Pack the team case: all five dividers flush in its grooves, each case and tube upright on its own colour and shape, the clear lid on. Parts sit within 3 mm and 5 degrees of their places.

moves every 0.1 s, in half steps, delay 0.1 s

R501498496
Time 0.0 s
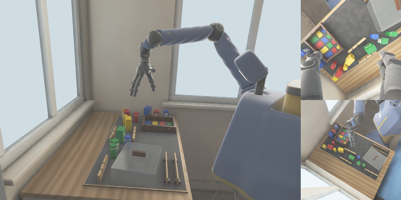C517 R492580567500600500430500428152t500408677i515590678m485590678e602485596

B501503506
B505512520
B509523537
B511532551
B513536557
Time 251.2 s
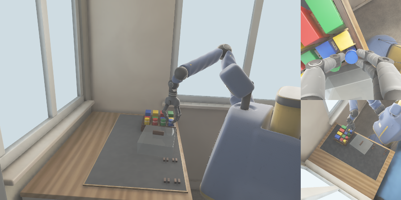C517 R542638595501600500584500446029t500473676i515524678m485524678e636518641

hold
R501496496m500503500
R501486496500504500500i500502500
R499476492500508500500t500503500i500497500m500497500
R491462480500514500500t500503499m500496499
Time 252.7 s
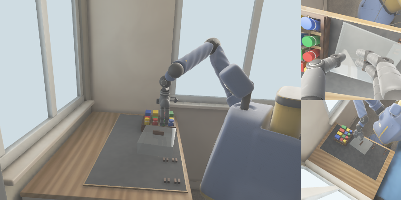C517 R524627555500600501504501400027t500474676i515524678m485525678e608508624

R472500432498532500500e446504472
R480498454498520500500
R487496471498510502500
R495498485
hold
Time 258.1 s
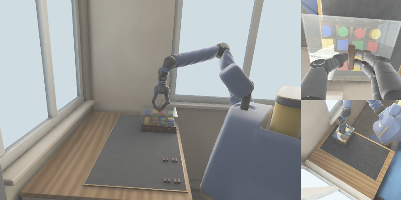C517 R522622612497600501400497504012t500483676i515517678m485517678e630515638

R502508498
R500508498
R501508496e494502501
R501508496
R501506496
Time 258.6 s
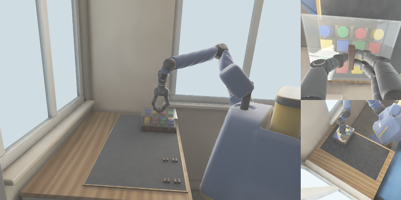C517 R522626612497600501400497504012t500483676i515517678m485517678e629516639

R500506498
R500502498
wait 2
R500502498t500512496i500490497m500490497
Rt500500501i500499500m500499500
Rt500498500i500501500m500501500
Rt500497500i500503500m500503500
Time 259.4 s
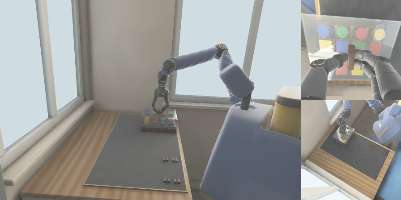C517 R522628611497600501400497504014t500482676i515518678m485518678e629517640

Rt500497499i500503499m500503499
hold
R500498498t500496500i500504500m500503500
R501488496t500485501i500512500m500511500
R501472496t500473501i500519501m500520501
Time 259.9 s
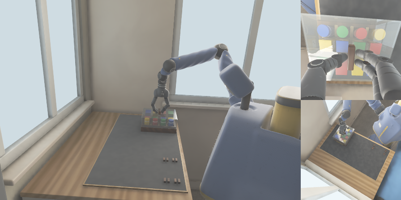C517 R522628612497600501400497504021t500478675i515522678m485522677e629517640

R501446496t500472501i500525501m500526501
R501422496i500520500m500521500e515468472
R506404491e521458463
R513398484e525458462
R525406472m500502500
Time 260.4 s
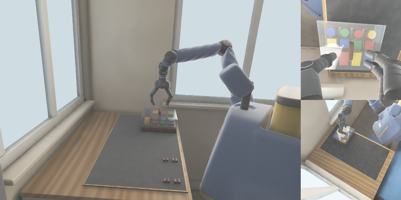C517 R522609611497600501400497504078t500448676i515549678m485549678e633510634

R538420460i500501500
R547444452
R550468450500500498500e537486486
R538486460
R523494472
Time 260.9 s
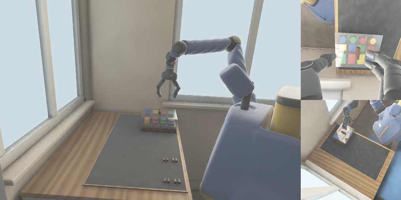C517 R534593600497600501400497504080t500448676i515550678m485551678e644503627

R511498486
hold
hold
hold
hold
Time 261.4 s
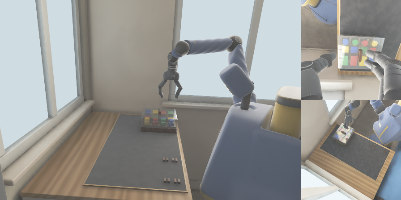C517 R536593597497600501400497504080t500448676i515550678m485551678e646502627

hold
hold
hold
hold
hold
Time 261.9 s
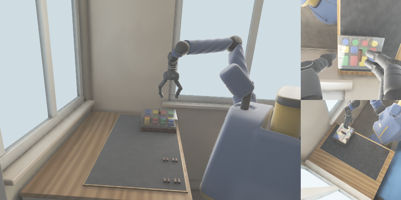C517 R536593597497600501400497504080t500448676i515550678m485551678e646502627

done
